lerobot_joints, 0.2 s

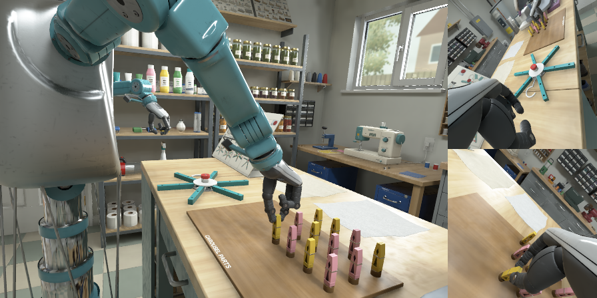R joints 43 98 -80 112 39 -27 66, 342 -516 72, -4 1 -100, 97 -25 -4, 2, tips 15 32 124, 16 54 125, 6 44 72. L joints 52 60 -61 126 70 -59 0, 377 164 153, 0 0 -100, -50 87 0, 6, tips 17 -31 107, 18 -62 108, 6 -44 74. Torso joints 433. Base. Camera -95 -855 316, 62 76 -19, 78 -62 5
{"right_j1.pos": 42.8, "right_j2.pos": 98.2, "right_j3.pos": -79.6, "right_j4.pos": 111.7, "right_j5.pos": 38.5, "right_j6.pos": -27.1, "right_j7.pos": 65.7, "right_grip.pos": 2, "right_thumb_x.pos": 15.1, "right_thumb_y.pos": 32.3, "right_thumb_z.pos": 123.9, "right_index_x.pos": 16.3, "right_index_y.pos": 54.4, "right_index_z.pos": 124.9, "right_middle_x.pos": 6.1, "right_middle_y.pos": 43.5, "right_middle_z.pos": 72.4, "left_j1.pos": 52.1, "left_j2.pos": 60.0, "left_j3.pos": -60.7, "left_j4.pos": 126.3, "left_j5.pos": 70.5, "left_j6.pos": -58.6, "left_j7.pos": 0.2, "left_grip.pos": 7, "left_thumb_x.pos": 17.1, "left_thumb_y.pos": -31.5, "left_thumb_z.pos": 106.7, "left_index_x.pos": 18.0, "left_index_y.pos": -62.3, "left_index_z.pos": 107.7, "left_middle_x.pos": 6.4, "left_middle_y.pos": -43.5, "left_middle_z.pos": 73.7, "t1.pos": 433.3, "forward.pos": 0.0, "left.pos": 0.0, "turn_left.pos": 0.0}

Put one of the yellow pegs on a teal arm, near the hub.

{"right_j1.pos": 42.8, "right_j2.pos": 100.6, "right_j3.pos": -77.0, "right_j4.pos": 113.7, "right_j5.pos": 43.3, "right_j6.pos": -28.3, "right_j7.pos": 61.9, "right_grip.pos": 0, "right_thumb_x.pos": 17.3, "right_thumb_y.pos": 50.0, "right_thumb_z.pos": 118.3, "right_index_x.pos": 19.1, "right_index_y.pos": 39.9, "right_index_z.pos": 119.0, "right_middle_x.pos": 6.1, "right_middle_y.pos": 43.5, "right_middle_z.pos": 69.5, "left_j1.pos": 52.0, "left_j2.pos": 60.1, "left_j3.pos": -60.7, "left_j4.pos": 126.3, "left_j5.pos": 70.5, "left_j6.pos": -58.6, "left_j7.pos": 0.2, "left_grip.pos": 7, "left_thumb_x.pos": 17.1, "left_thumb_y.pos": -31.4, "left_thumb_z.pos": 106.7, "left_index_x.pos": 18.0, "left_index_y.pos": -62.2, "left_index_z.pos": 107.7, "left_middle_x.pos": 6.4, "left_middle_y.pos": -43.6, "left_middle_z.pos": 73.9, "t1.pos": 433.3, "forward.pos": -0.1, "left.pos": -0.2, "turn_left.pos": 0.0}
